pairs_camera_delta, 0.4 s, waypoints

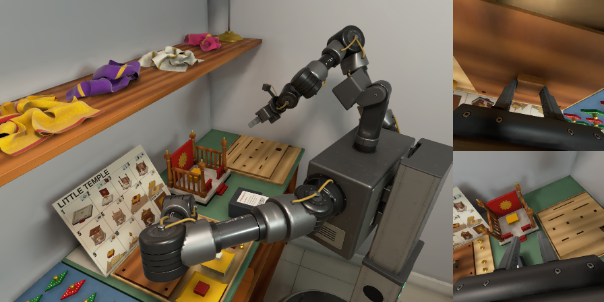R 114 -116 1247, -55 40 73, 61 -40 68, 34. L -221 354 1065, -45 64 62, -42 46 -78, 46. Base. Camera 884, 0 -86 -51

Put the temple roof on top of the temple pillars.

R: position x=+0 y=+0 z=+0 | L: position x=+27 y=-140 z=-4 rotation rx=+0.1 ry=+0.1 rz=+0.1 grip=-10 | base forward=+0 left=+0 turn_left=+0.0
